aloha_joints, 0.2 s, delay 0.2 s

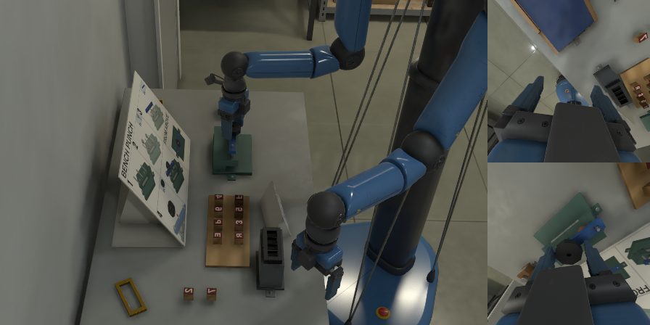R joints 28 -10 106 0 -96 -138, 337 -354 110, 0 0 -100, 94 34 0, 59. L joints 0 27 75 0 -102 0, 594 215 198, 0 0 -100, 0 -100 0, 94. Torso joints 816. Base. Camera 1353 772 1430, -50 -52 -69, -75 66 4
[-0.002, 0.465, 1.314, 0.000, -1.779, 0.002, 1.00, 0.495, -0.177, 1.856, 0.003, -1.680, -2.407, 0.62, 0.816, 0.000, 0.000, 0.000]

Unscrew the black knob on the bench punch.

[-0.002, 0.466, 1.313, 0.000, -1.778, 0.002, 1.00, 0.492, -0.173, 1.852, 0.000, -1.685, -1.521, 0.62, 0.816, 0.000, 0.000, 0.000]
